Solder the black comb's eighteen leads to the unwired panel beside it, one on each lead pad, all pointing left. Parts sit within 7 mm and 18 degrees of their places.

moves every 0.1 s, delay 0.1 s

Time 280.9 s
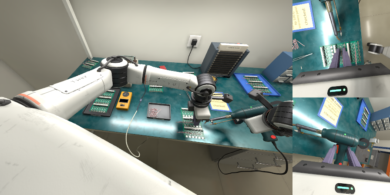C550 R621602306554576536580440507044e625519227 L566626317524597498489501401011e476553325 E527550

R500499500500500500508
L499496499
R500499500501500500508 L497488500
L490478503500499500500
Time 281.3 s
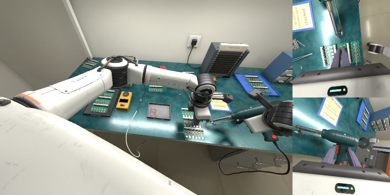C550 R621602306554576536579440507045e625519228 L566626317524597498489501401007e475553325 E527550

L477472506500497499500
R499499500 L464474513499494498500
L451482521499490498500
L443491527499487498500
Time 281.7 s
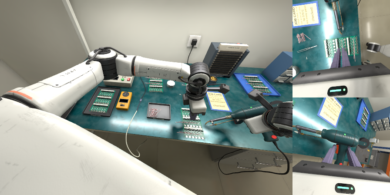C550 R621602306554576536580440507045e625520227 L559617319525597499492501400007e464548330 E527550

L441496530500486497500
L441499531500485497500
L442501530500485497500
L444501530500485497500
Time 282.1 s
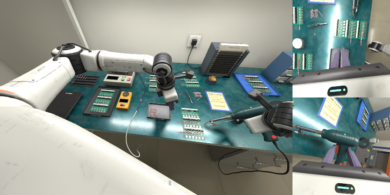C550 R621602306554576536579440507045e625520227 L531613332530595505515501401007e436547332 E527550

L445500530501485498500e447492484
L447500529501484498500
L448500528501484497500
L448500528501485497500
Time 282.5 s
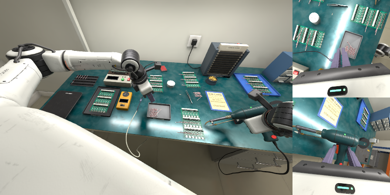C550 R621602306554576536579440507045e625520227 L507613345532594514538500408007e411545324 E527550

L448500528501485498500
L448500528502485498500
L449499527502485497500
L449499527503485497500
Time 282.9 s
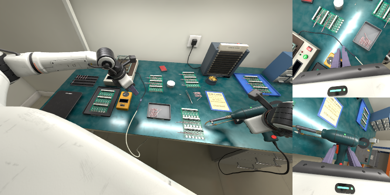C550 R621602306554576536579440507045e625520227 L484613358532592523558500419007e393542312 E527550

L448500528503484498500
L448500528503484498500
L447500528503485498500
L446499529503485498500
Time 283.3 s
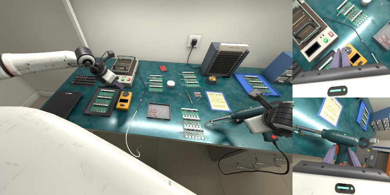C550 R621602306554576536579440507045e625520227 L461612370529589534576500435007e383538301 E527550

L446499529503485499500
L445499529503485499500
L443500529503484498500
L441500530503484499500
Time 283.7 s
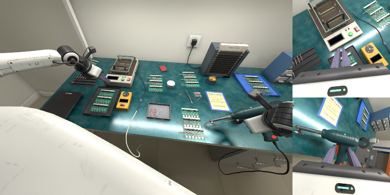C550 R621602306554576536579440507045e625520227 L437612382523587544589500454007e378535294 E527550

L440499531504485499500
L439500531504485499500
L439501530504486500500
L444505528503488500500
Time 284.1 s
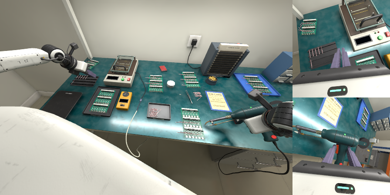C550 R621602306554576536579440507045e625520227 L410612396514584552597499476007e377534292 E527550

L453512524502491500500
L468518517502494501500
L485520508501497501500
L497516502
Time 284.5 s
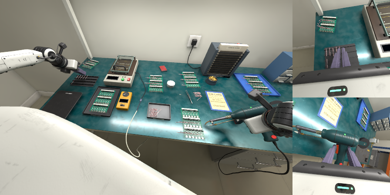C550 R621602306554576536579440507045e625520227 L389617406506582557599500490007e380537297 E527550

L500508499
hold
hold
hold
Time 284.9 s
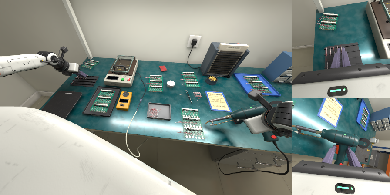C550 R621602306554576536579440507045e625520227 L388621406505582557600500491007e380539298 E527550

hold
R500499500500500500504 L500505504
L501510507
L501512507
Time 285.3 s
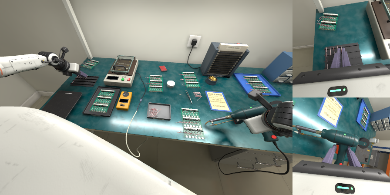C550 R621602306554576536579440507045e625520228 L389622408505582557600500491007e381539299 E527550

R500499500500500500504 L500510506
L500506504
hold
hold
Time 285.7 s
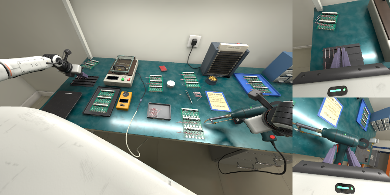C550 R621602306554576536580440507043e625519227 L389626410505582557600500491007e383542302 E527550

L500499500500500500497
hold
L500500500
hold
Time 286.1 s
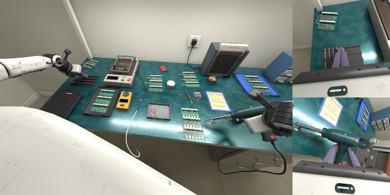C550 R621602306554576536580440507043e625519227 L389626410505582557600500491001e383542302 E527550

L500500499
L500496497500500500497
L499493495
L499491494
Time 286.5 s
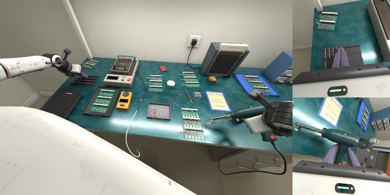C550 R621602306554576536580440507043e625519227 L389625409505582557600500491001e383541301 E527550

L499492495500500500504
L500496497
L500499499
hold
